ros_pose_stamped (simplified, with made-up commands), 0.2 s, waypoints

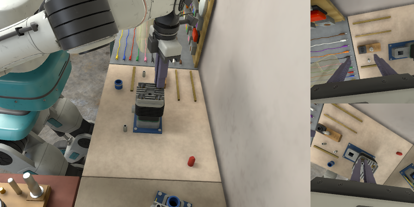R 458 -37 164, 0 0 -100, 36 -93 0, 10. L 461 220 139, 0 0 -100, 0 -100 0, 86. Base. Camera 417 -621 644, 4 71 -70, 100 2 8
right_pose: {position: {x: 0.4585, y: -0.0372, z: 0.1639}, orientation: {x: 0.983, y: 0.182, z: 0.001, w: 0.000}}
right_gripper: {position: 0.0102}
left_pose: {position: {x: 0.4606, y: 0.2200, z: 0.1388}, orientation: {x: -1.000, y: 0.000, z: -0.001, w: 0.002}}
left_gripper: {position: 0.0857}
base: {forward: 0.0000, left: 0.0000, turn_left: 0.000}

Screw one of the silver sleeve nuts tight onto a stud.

right_pose: {position: {x: 0.4574, y: -0.0375, z: 0.1639}, orientation: {x: 0.999, y: -0.044, z: 0.000, w: 0.000}}
right_gripper: {position: 0.0000}
left_pose: {position: {x: 0.4603, y: 0.2198, z: 0.1386}, orientation: {x: -1.000, y: 0.000, z: -0.001, w: 0.002}}
